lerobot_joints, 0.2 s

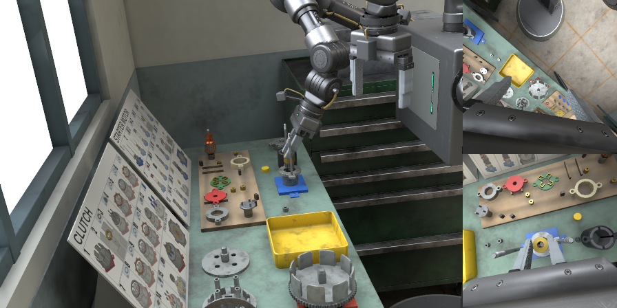R joints 123 2 -121 136 -65 -20 40, 454 -100 904, 50 0 -87, -1 -100 0, 29. L joints 162 41 -113 130 -77 58 -157, 320 271 1160, 0 0 -100, -47 88 0, 110. Torso joints 637. Base. Camera 637 1266 1490, -2 -92 -39, -99 6 -10
{"right_j1.pos": 123.1, "right_j2.pos": 1.6, "right_j3.pos": -121.5, "right_j4.pos": 136.0, "right_j5.pos": -64.9, "right_j6.pos": -19.6, "right_j7.pos": 39.5, "right_grip.pos": 26, "left_j1.pos": 162.4, "left_j2.pos": 40.6, "left_j3.pos": -112.7, "left_j4.pos": 129.8, "left_j5.pos": -77.5, "left_j6.pos": 58.0, "left_j7.pos": -157.3, "left_grip.pos": 100, "t1.pos": 636.6, "forward.pos": 0.0, "left.pos": 0.0, "turn_left.pos": 0.0}

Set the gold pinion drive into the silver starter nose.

{"right_j1.pos": 120.5, "right_j2.pos": 0.7, "right_j3.pos": -122.8, "right_j4.pos": 135.3, "right_j5.pos": -65.3, "right_j6.pos": -22.1, "right_j7.pos": 39.9, "right_grip.pos": 0, "left_j1.pos": 162.3, "left_j2.pos": 40.6, "left_j3.pos": -112.8, "left_j4.pos": 129.7, "left_j5.pos": -77.5, "left_j6.pos": 57.9, "left_j7.pos": -157.5, "left_grip.pos": 100, "t1.pos": 636.5, "forward.pos": 0.1, "left.pos": 0.0, "turn_left.pos": 0.0}
